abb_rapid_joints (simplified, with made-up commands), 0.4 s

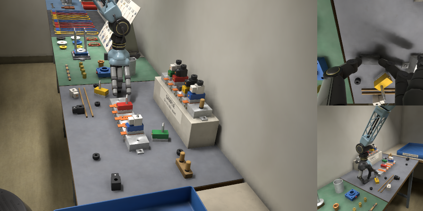R joints -3 49 -12 98 16 35 98, 748 -69 37, 0 0 -100, -45 -89 0, 46, tips 0 -35 176, 30 125 157, 0 34 178, -30 123 159. Torso joints 530. Camera -73 -1199 681, 62 63 -47, 74 -66 9
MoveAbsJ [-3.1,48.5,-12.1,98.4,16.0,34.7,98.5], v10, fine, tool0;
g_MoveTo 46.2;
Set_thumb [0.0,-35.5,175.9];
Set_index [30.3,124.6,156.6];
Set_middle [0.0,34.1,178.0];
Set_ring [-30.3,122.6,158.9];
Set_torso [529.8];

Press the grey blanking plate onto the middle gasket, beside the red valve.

MoveAbsJ [-3.1,48.7,-12.1,98.3,16.0,34.6,98.5], v10, fine, tool0;
g_MoveTo 25.5;
Set_thumb [0.0,-28.1,176.1];
Set_index [30.3,124.7,156.5];
Set_middle [0.0,27.2,178.4];
Set_ring [-30.3,125.6,156.3];
